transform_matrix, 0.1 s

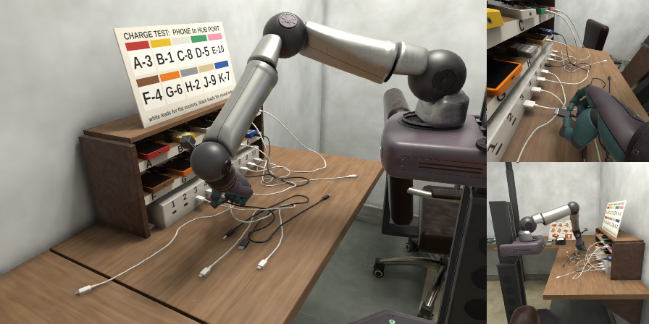R 507 218 49, 42 -16 -89, -34 -94 1, 4, tips 18 34 106, 18 60 108, 6 45 63, -10 43 56, -22 42 50. Base. Camera 111 922 479, 40 -84 -37, -91 -41 -5
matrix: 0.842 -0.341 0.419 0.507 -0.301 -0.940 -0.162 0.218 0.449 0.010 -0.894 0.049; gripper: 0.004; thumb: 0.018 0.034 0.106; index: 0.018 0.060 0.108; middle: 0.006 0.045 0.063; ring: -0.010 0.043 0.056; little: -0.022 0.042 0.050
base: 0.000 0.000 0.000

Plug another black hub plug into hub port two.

matrix: 0.876 -0.181 0.446 0.554 -0.161 -0.983 -0.083 0.229 0.454 0.001 -0.891 0.028; gripper: 0.000; thumb: 0.019 0.045 0.101; index: 0.020 0.050 0.103; middle: 0.006 0.044 0.063; ring: -0.010 0.044 0.055; little: -0.022 0.042 0.051
